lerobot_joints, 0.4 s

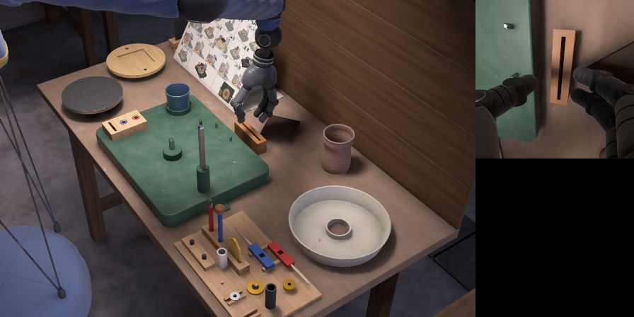R joints 89 45 -117 82 -71 10 129, 762 -429 866, -20 1 -98, 98 -3 -20, 44, tips 0 -34 176, 15 33 178, -15 33 178. Torso joints 842. Base. Camera -169 -1779 2106, 41 63 -65, 84 -55 0
{"j1.pos": 88.8, "j2.pos": 44.7, "j3.pos": -117.3, "j4.pos": 81.5, "j5.pos": -70.7, "j6.pos": 10.3, "j7.pos": 128.6, "grip.pos": 29, "thumb_x.pos": 0.0, "thumb_y.pos": -33.9, "thumb_z.pos": 176.2, "index_x.pos": 15.2, "index_y.pos": 32.8, "index_z.pos": 178.1, "middle_x.pos": -15.2, "middle_y.pos": 32.9, "middle_z.pos": 178.0, "t1.pos": 841.9, "forward.pos": 0.0, "left.pos": 0.0, "turn_left.pos": 0.0}

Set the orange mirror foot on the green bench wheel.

{"j1.pos": 85.9, "j2.pos": 43.6, "j3.pos": -117.2, "j4.pos": 79.1, "j5.pos": -68.9, "j6.pos": 9.6, "j7.pos": 127.4, "grip.pos": 29, "thumb_x.pos": 0.0, "thumb_y.pos": -34.3, "thumb_z.pos": 176.3, "index_x.pos": 15.2, "index_y.pos": 32.7, "index_z.pos": 177.8, "middle_x.pos": -15.2, "middle_y.pos": 33.5, "middle_z.pos": 177.6, "t1.pos": 841.8, "forward.pos": 0.0, "left.pos": 0.0, "turn_left.pos": 0.0}
